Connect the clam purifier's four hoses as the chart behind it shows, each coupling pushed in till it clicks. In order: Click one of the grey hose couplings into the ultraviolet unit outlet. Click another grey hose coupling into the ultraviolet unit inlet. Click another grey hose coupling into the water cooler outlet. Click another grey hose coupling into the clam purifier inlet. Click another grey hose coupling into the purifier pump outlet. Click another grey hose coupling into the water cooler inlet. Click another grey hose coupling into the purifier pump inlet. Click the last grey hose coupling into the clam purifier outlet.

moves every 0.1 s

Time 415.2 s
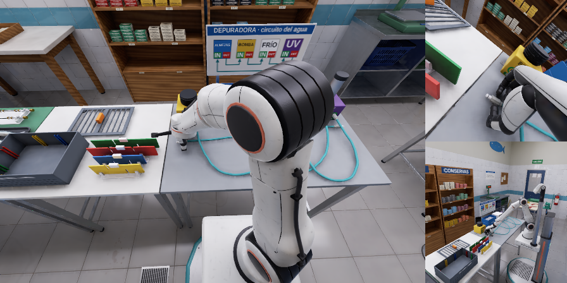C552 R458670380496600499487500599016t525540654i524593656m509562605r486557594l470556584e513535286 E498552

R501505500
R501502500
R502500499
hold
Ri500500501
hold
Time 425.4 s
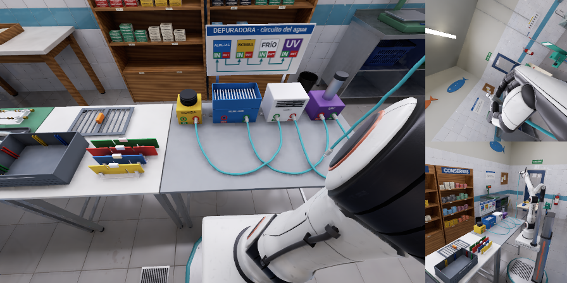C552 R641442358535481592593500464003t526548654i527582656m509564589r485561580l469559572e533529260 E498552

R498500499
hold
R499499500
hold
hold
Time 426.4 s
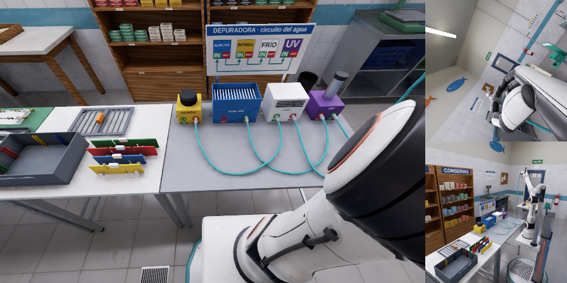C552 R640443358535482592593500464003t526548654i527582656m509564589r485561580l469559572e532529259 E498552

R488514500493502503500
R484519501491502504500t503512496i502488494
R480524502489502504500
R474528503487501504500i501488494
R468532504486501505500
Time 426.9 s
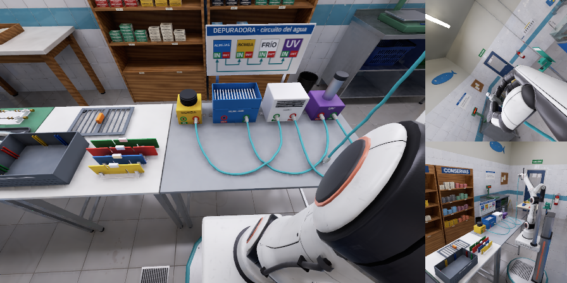C552 R631456359540501592592499460004t527548655i527582656m509564589r485561580l469559572e527529253 E498552

R463533505485499506500
R460533507486498505500
R456534507486496504500
R453533508487495504500
R451532507488494504500
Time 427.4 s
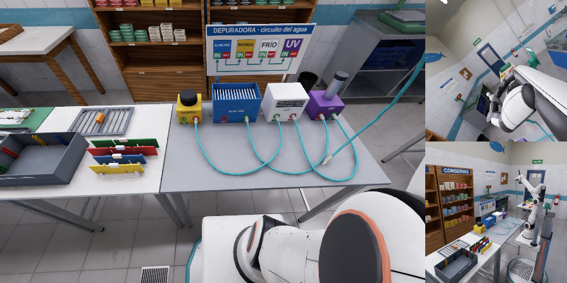C552 R609475361536526590593497463003t527548655i526581656m509564589r485561580l469559572e525531242 E498552

R450532508488493504500
R450532508488493504500t500512495
R451531508488493505500
R451532509488493505500
R451532509488493504500
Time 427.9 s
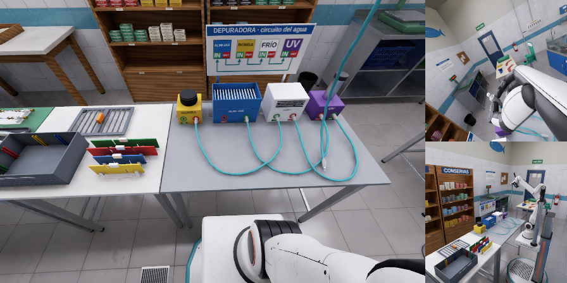C552 R581494365526545585596497473003t526548655i526582656m509564589r485561580l469559572e532532235 E498552

R451532508489493504500
R450533508489493504500
R452534508489493504500
R453537507489494504500
R455540506489494503500
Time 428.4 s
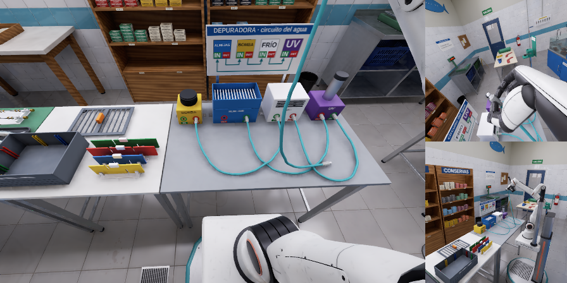C552 R555513368515561578598498482003t526548655i526582656m509564589r485561580l469559572e539532238 E498552

R454543505490494503500
R456545504491496503500
R458547502492496502500
R459549502493496501500
R460551501493496501500
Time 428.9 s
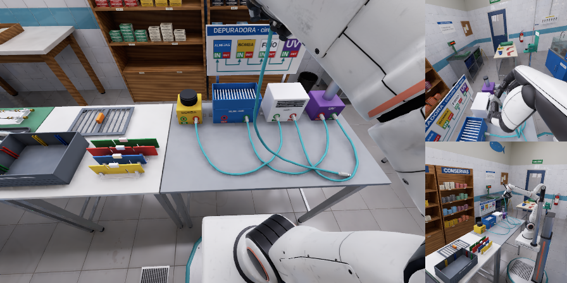C552 R530538370509572569599498489003t526548655i526582656m509564589r485561580l469559572e542531243 E498552

R460552501492497502500
R460552501492497502500
R460552501493497501500
R461551500493497501500
R461552500493496502500
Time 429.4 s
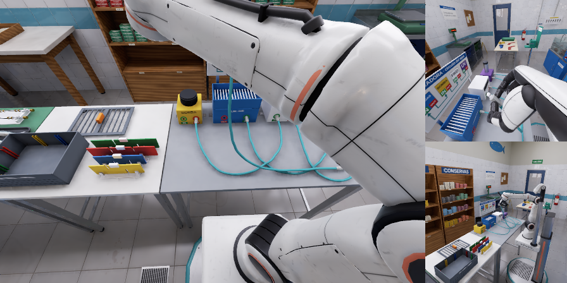C552 R508567370506579560600497494003t526548655i526581656m509564589r485561580l469559572e538530252 E498552

R461551501493496502500
R460551500493497501500
R460551500493497501500
R461552500493497502500
R462551501493497502500
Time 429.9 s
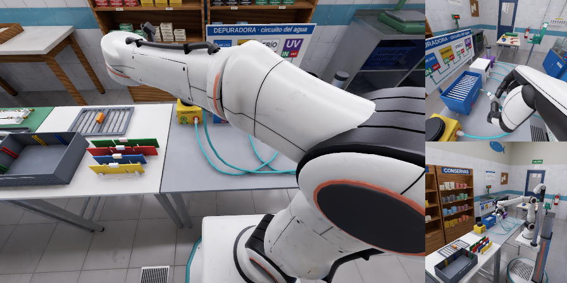C552 R486595370503586551600497498003t526548655i526582656m509564589r485561580l469559572e526529264 E498552

R463550501494497502500
R464549502494497502500
R468546505494497502500
R473544508495497502500
R478542512496498502500
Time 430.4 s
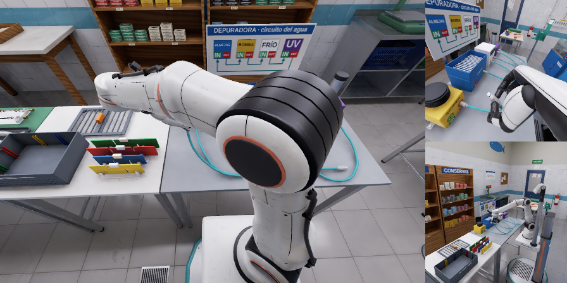C552 R467622372501590543600498502003t526548655i526582656m509564589r485561580l469559572e510534277 E498552

R483539515497498502500
R488537518497499502500
R492535521
R494533523
R496532523499499501500
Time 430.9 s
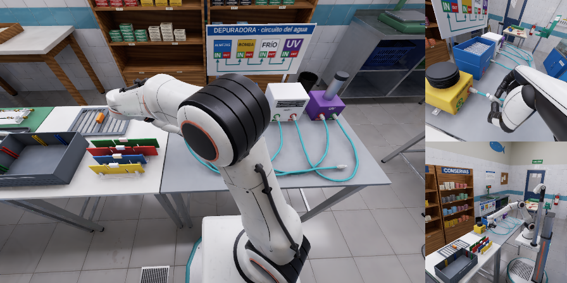C552 R461640381500592539600498503003t525548655i526582657m509564589r485561580l469559572e498542289 E498552

R497531522
R496530522499500502500
R496527520
R497523518
R498519513
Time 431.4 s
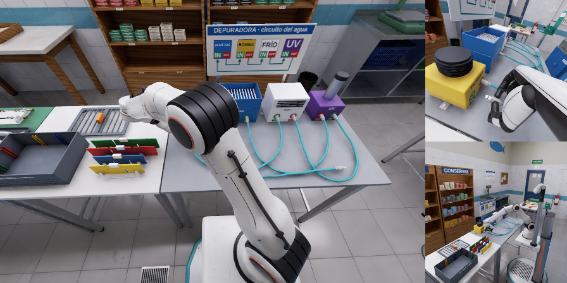C552 R458658394500593538600499504003t525549654i526582657m509564589r485561580l469559572e490552300 E498552

R499514510
R500508507500500500500
R500504504
R500501501500500501500
R501500499
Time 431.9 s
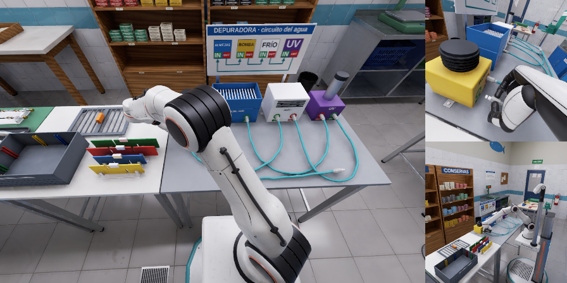C552 R457663397500593537600499504003t525549654i526582657m509564589r485561580l469559572e488555303 E498552

hold
hold
hold
hold
hold
R502498499
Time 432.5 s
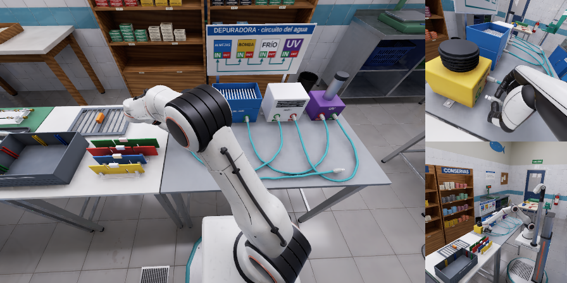C552 R457663397499593537600500504003t525549654i526582657m509564589r485561580l469559572e488555303 E498552

hold
hold
hold
hold
hold
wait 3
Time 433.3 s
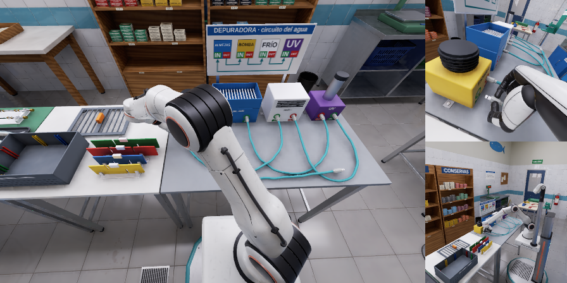C552 R457663397499593537600500504003t525549654i526582657m509564589r485561580l469559572e488555303 E498552

hold
hold
hold
Rt501510495
hold
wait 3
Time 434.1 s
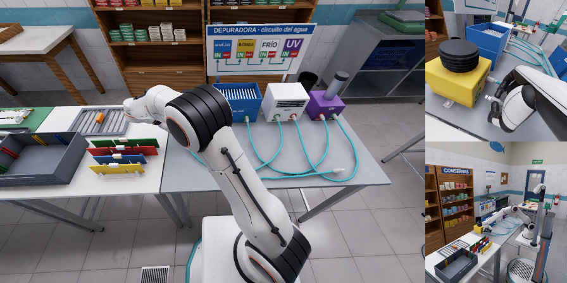C552 R457663397499593537600500504003t525549654i526582657m509564589r485561580l469559572e488555303 E498552

hold
R501498499498501500500
R501498500495501500500
R501497502491502500500
R501496503488504500500
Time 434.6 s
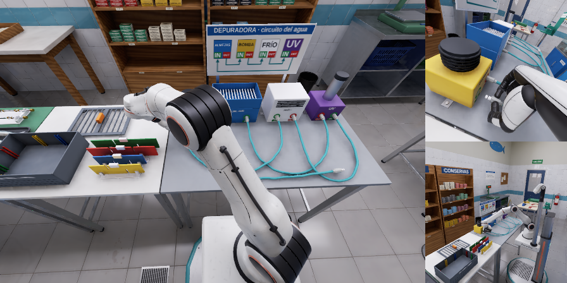C552 R458662397500595530600500502003t525549654i526582657m509564589r485561580l469559572e488557305 E498552

R501496503487504500500
R500497503488503500500
R500497502491503501500
R501498501493502501500
R501498499
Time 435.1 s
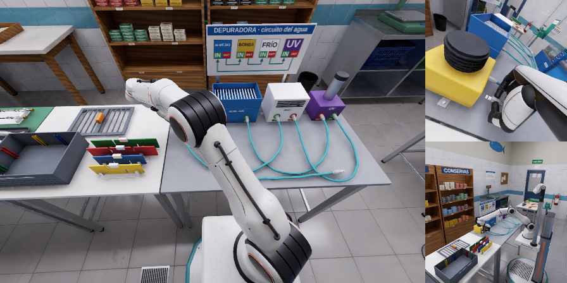C552 R457661398500599510600500497003t525549654i526582657m509564589r485561580l469559572e487564312 E498552

R501499499
hold
hold
hold
hold
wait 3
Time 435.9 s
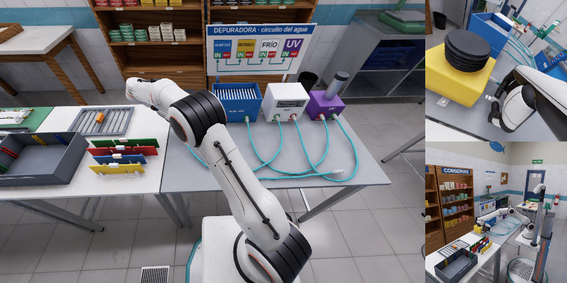C552 R457661398500599510600500497003t525549654i526582657m509564589r485561580l469559572e487564312 E498552

hold
hold
hold
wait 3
R501499502
R501499505
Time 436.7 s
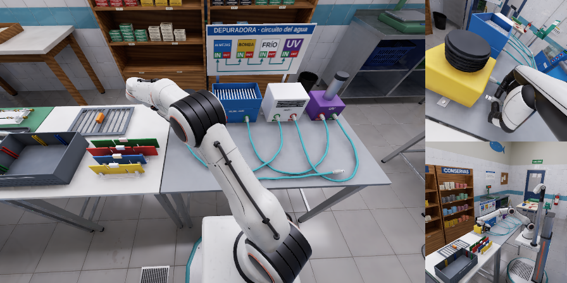C552 R457661398500599510600500497003t524549654i526582657m509564589r485561580l469559572e487564313 E498552

R502499507
R501499508
R501499507
R500499505
R500498503
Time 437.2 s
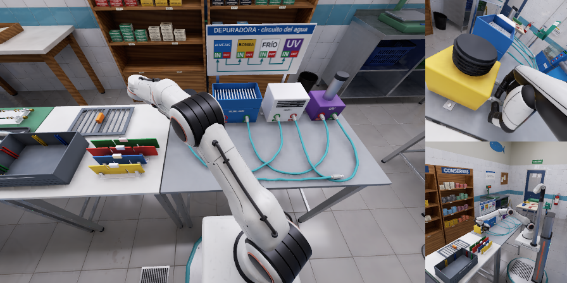C552 R458661402500600510600500497003t525549654i526582657m509564589r485561580l469559572e486568315 E498552

R501498502
R501499501
hold
hold
Rt502510497i503488493
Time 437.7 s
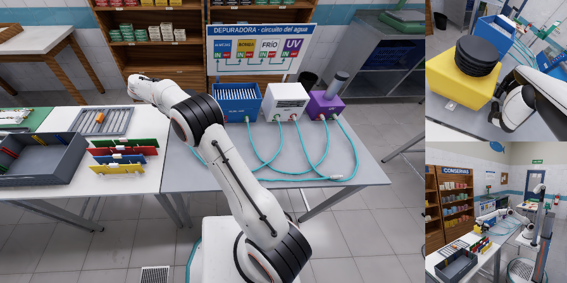C552 R457661403500600510600500497003t525549654i526582657m509564589r485561580l469559572e486568315 E498552

hold
hold
hold
R500498501500502500500t502512495i502485491l500500501
R500498504t503520490i504478485m500500501
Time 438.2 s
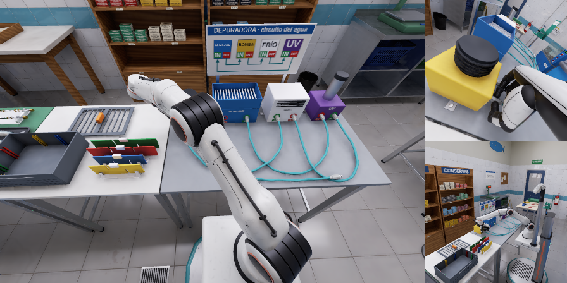C552 R457661403501600510600500495002t525549655i527582657m509564589r485561580l469559572e486569316 E498552

R500498505500496500500t503522489i504476484
R501498505500491500500t504524488i505475483l501500500
R501498503505493500500m500500499
R501498501510498500500
R500497499512500500500
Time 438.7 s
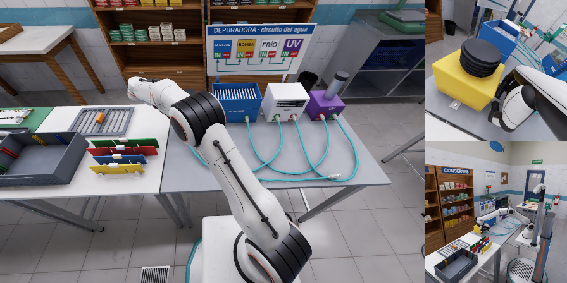C552 R457661405500599517600499504002t525550655i526582657m509564589r485561580l469559572e487565313 E498552

R500497499511500500500
R501496502505502500500
R501496505498505500500
R500495508497507500500
R501496509498507501500
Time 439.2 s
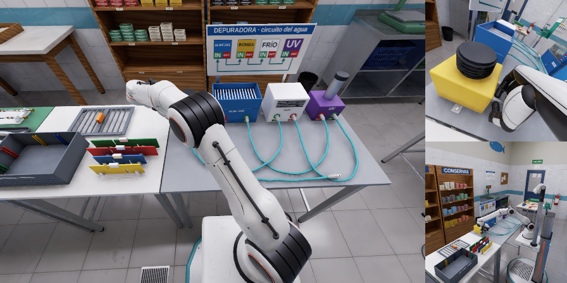C552 R457661406502597522600499497002t523550655i526582657m509564589r485561580l469559572e486566313 E498552

R501497509500507501500
R502496510500508500500
R502497510500507500500t506524487i505475485
R502497510501506500500
R503497509500505500500
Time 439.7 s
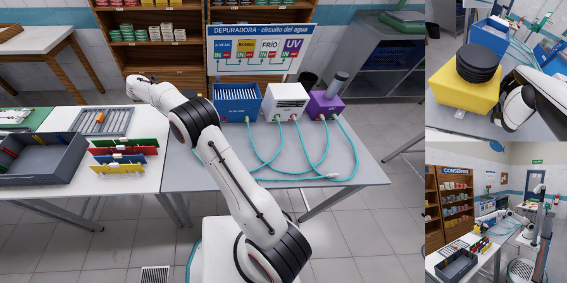C552 R457661409504598521599499486001t519551654i526582658m509564589r485561580l469559572e484573318 E498552

R503497507500505500500
R503497507
hold
hold
R503497503500494500500t510519490i504478486r500501499l500500499
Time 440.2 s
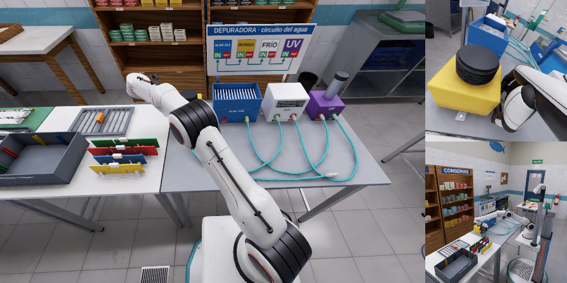C552 R457661409505598521598499481001t517551654i526582658m509564589r485561580l469559572e483575319 E498552

R504497500500488500500t509515492i503482489m500501499r500501498
R503498497500486500500t508511495i502486492
R503498495500486500500t507508496i502490494
R502498496500492500500t504507497i501492496
R502498497500498500500t502506497i501494496
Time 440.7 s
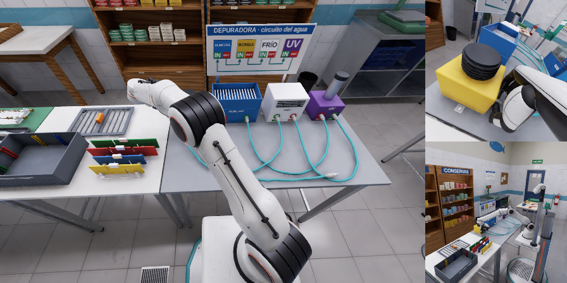C552 R457661408500598521600499503003t522549655i526581657m509565588r485562578l468560571e486565313 E498552

Rt501506497i501495497m500499501r500500501
Rt501505498l501500501
Rt501504498i501497498
Rt500501500i500499500m500501500r500500499l501500500
Rt500499500i500501500m500501499l500500499
hold
Rt500498500i500502500
Rt500497500i500503500
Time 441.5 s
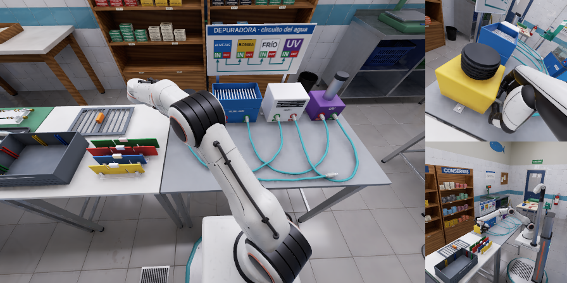C552 R457661407500598521600499503006t523547655i526583657m509565588r486561578l468560571e487565313 E498552

Rt500494500i499507500m500499503r500499502l500499502
Rt501492499i499510499m500498509r500498506l501499504
Rt501495499i499507499m500497510r500495507l502497508
Rt501498500m500498511r500498509l501498505
Rm500500508r500499505l501498507
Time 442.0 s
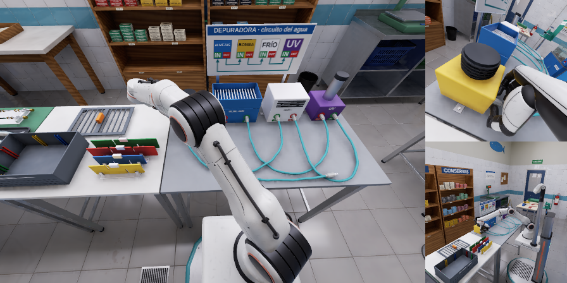C552 R457661408500598521600499503016t524539654i524593656m509561600r486557588l469557578e487565313 E498552

Rm500500506r500500503l501499506
Rr500500503
Rr500500503
Rm499500501r500500503
Rr500500503
hold
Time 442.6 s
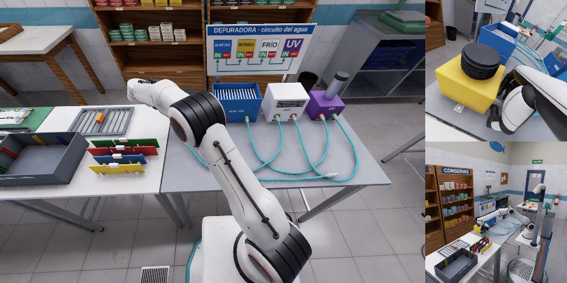C552 R457661408500598521600499503016t524540655i525593656m508561605r486557593l470556584e487565313 E498552

R501498499
R501496498
R501493496
R504489493501501501500l500500501
R510485489502502501500
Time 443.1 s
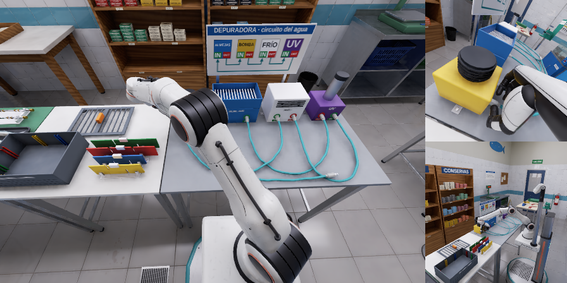C552 R458658406500597522600500502016t524540655i525593656m508561605r486557594l469556585e488563311 E498552

R520482484503504502500
R530481480505507502500l501500500
R541483477507510503500
R548486475508512503500
R552487473509513504500
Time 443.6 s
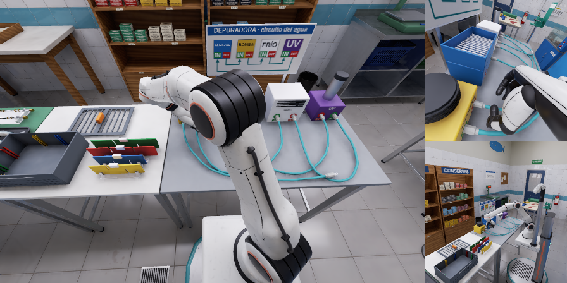C552 R478649395498594535599507486016t524540655i525593656m508561605r486557594l470556585e500546300 E498552

R554487472509514504500
R553488472509514503500
R554488473509514503500
R554488473509514503500
R553487473509514503500
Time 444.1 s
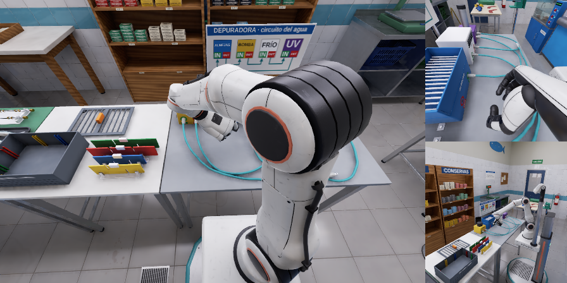C552 R507643381501585553591520465016t524540655i525593656m508561605r486557594l470556585e518533281 E498552

R553488474509514503500
R554488474508514503500
R554490474507514503500
R552492475504514503500
R553497475500514503500
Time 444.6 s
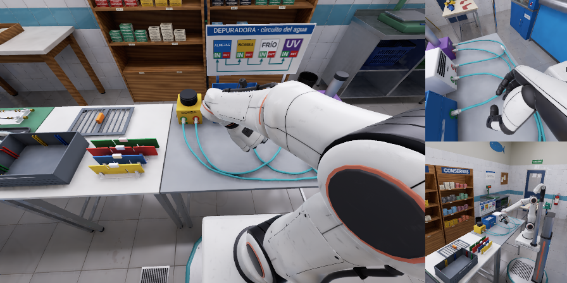C552 R536637367509578562578533447016t524540655i525593656m508561605r486557594l470556585e532529259 E498552

R553501476496514503500
R553504477492515503500
R553507479489515503500
R553509479488514503500
R554509478488514503500
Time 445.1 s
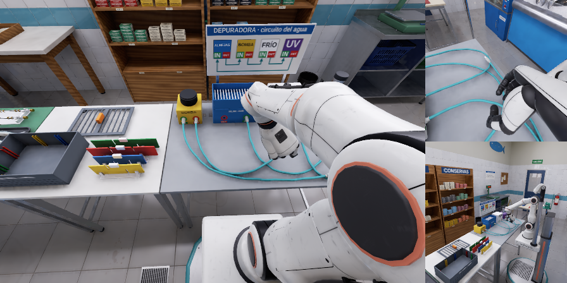C552 R566642353516588545559528425016t524540655i525593656m508561605r486557594l470556585e532529256 E498552

R554508478488515503500
R554509479488515503500
R554510480488514503500
R554510479487514503500
R554510479488514503500
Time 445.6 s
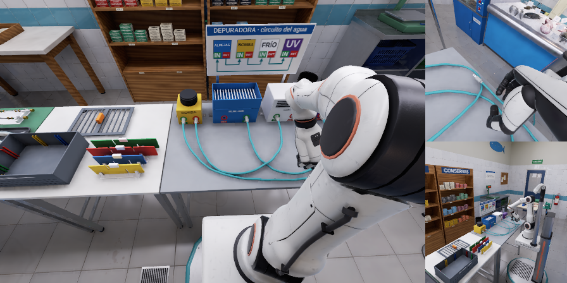C552 R592647341516596523537516409016t524540655i525593656m508561605r486557594l470556585e536530270 E498552

R552510480489513502500
R545513482490511502500
R537516485491509501500
R526518490493507500500
R515517494496504500500
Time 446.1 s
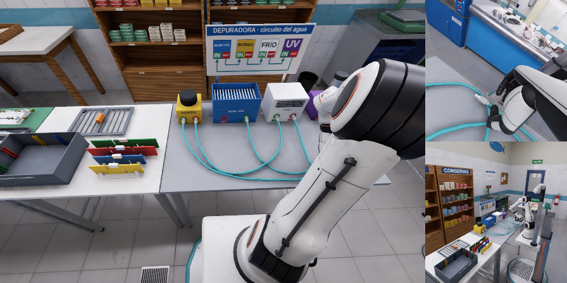C552 R614656330513599503518501402016t524540655i525593656m508561605r486557594l470556585e549535286 E498552

R507513498
R502508499
hold
hold
hold
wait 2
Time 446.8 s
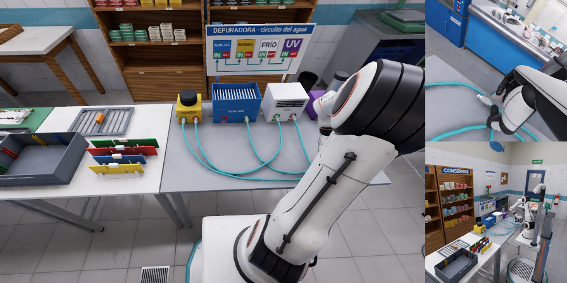C552 R615659330514599503518500402016t524540655i525593656m508561605r486557594l470556585e551537289 E498552

R499500500
hold
R499500500
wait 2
R502502499500501499500
R504505500500502497500
R508510500501502495500
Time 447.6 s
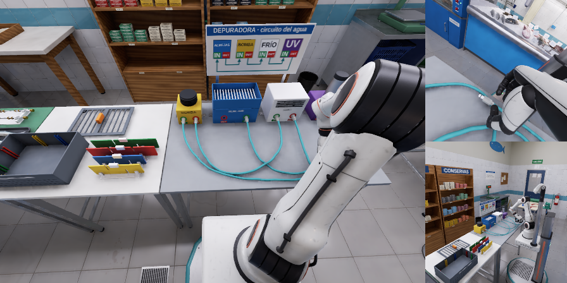C552 R617661330517599502516500401016t524540655i525593656m508561605r486557594l470556585e552537290 E498552

R510513500501502494500
R508514499501502495500
R505511500501502497500
R503509499
R502508499
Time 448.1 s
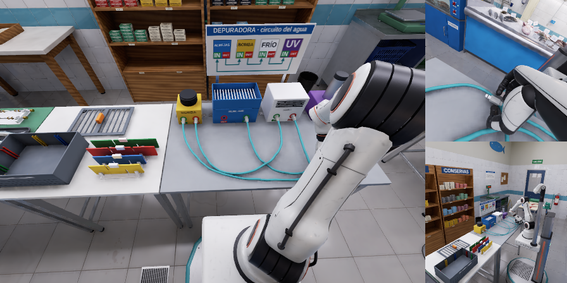C552 R621667330523597503512500401016t524540655i525593656m508561605r486557594l470556585e554540294 E498552

R501506500
R500503500
R500501500
hold
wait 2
Rt500505500i500495500
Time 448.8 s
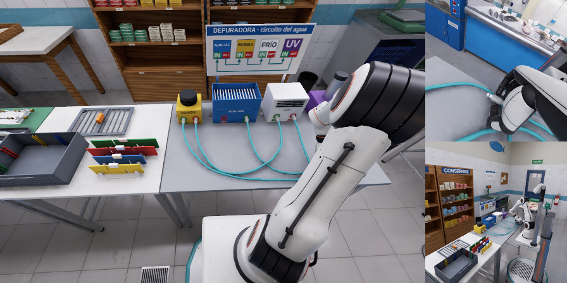C552 R621669331523597503513500401016t524540655i525593656m508561605r486557594l470556585e555541295 E498552

hold
Ri500495500
Rt501502500i501495500
Ri501495500
Rt500502500i500495500
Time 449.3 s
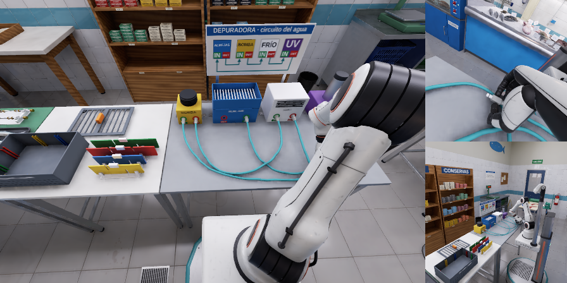C552 R621669331523597503513500401007t525545655i526586657m508561605r486557594l470556585e555541295 E498552

Rt500503500i500495500
Rt500504500i501494500
Rt500500499i500499499
Rt500504498i501495497m500501499r500500499l500500499
Rt501508496i501491495m501500496r500500496l500500496
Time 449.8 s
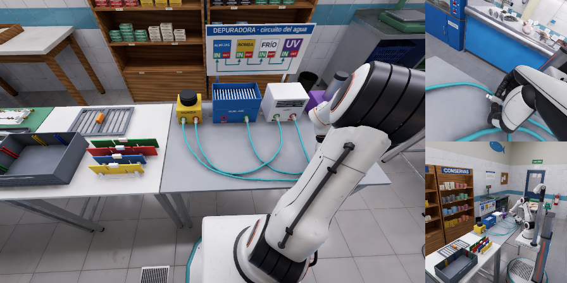C552 R621669331523597503513500401004t524547654i526583657m509562604r486557594l470556584e555541295 E498552

Rt501512496i502488495m501500495l501500496
Rt501511496m500500495r500500496l501501496
Rm500500495r500500496l501501496
Rm500500496r500500496
Rm500500496r500501496l500501497
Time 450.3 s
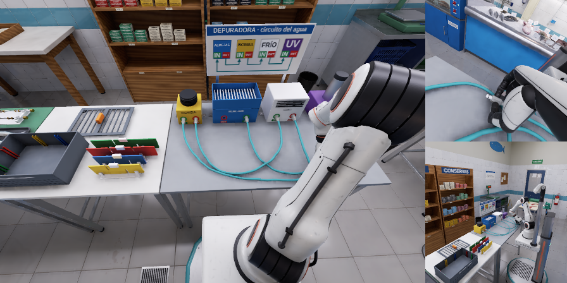C552 R621669331523597503513500401003t524548655i526582657m509562596r486557587l470557578e555541295 E498552

Rm500500496r500501496l500501497
R500498499
R500496499m500500496r499501496l500501497
R499491500
R497486501500498499500m500501497r499501497l500501498
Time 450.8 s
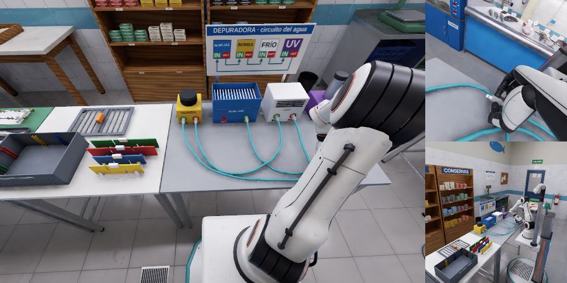C552 R621666331523597503513500401003t524548655i526582657m509562591r486558581l469558574e554540294 E498552

R491482504501496498500
R484478507502493496500m500502498r500502498l500501499
R476477512503489494500
R469478517504486493500
R464478520504483492500
